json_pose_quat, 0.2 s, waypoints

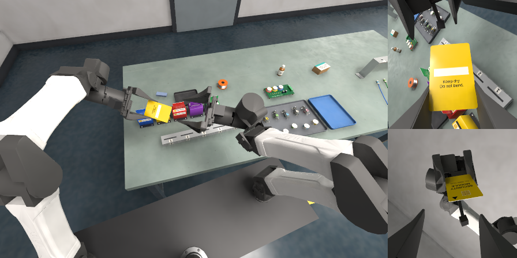R 349 -114 1067, 49 86 13, -77 49 -40, 70. L 403 -20 1053, -15 -80 -58, -62 54 -58, 53. Camera 19 -24 1493, 50 -19 -84, -35 -94 0
{"right": {"position": [0.349, -0.114, 1.067], "rotation": [0.713, -0.443, 0.489, 0.238], "gripper": 0.070}, "left": {"position": [0.403, -0.020, 1.053], "rotation": [0.215, 0.260, -0.850, 0.406], "gripper": 0.053}}

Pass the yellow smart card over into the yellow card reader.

{"right": {"position": [0.354, -0.136, 1.055], "rotation": [0.673, -0.403, 0.580, 0.220]}, "left": {"position": [0.415, -0.023, 1.035], "rotation": [0.136, 0.216, -0.899, 0.354], "gripper": 0.050}}
